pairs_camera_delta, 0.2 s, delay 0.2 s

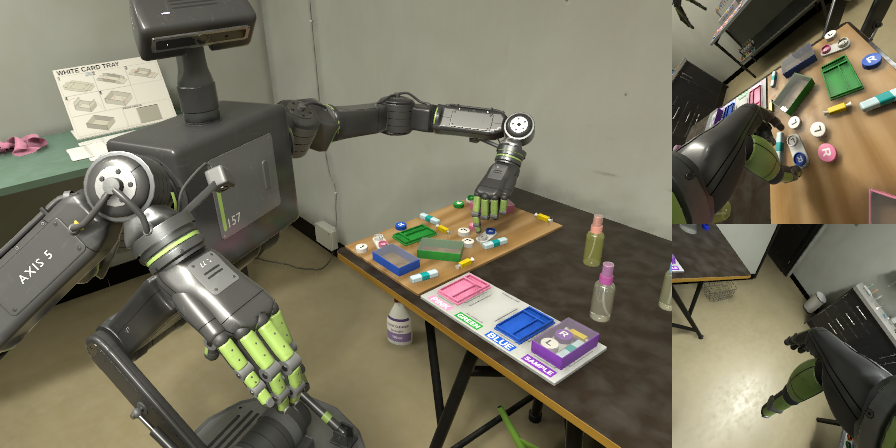R -88 151 553, 8 89 44, 84 17 -51, 96, tips 15 -12 123, 21 106 124, 4 106 125, -13 107 122, -28 104 102. L 355 -7 1233, 8 90 44, 68 -37 63, 43, tips 15 -7 124, 15 -87 125, 6 -44 75, -10 -40 66, -22 -39 60. Base. Camera 620, -8 -89 -44

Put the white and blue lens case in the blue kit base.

R: position x=+0 y=+0 z=+0 | L: position x=+1 y=+13 z=+6 grip=+3 thumb thumb_x=+0 thumb_y=+2 thumb_z=+0 index index_x=+0 index_y=-2 index_z=+0 middle middle_x=+0 middle_y=+0 middle_z=+0 ring ring_x=+0 ring_y=+0 ring_z=+0 little little_x=+0 little_y=+0 little_z=+0
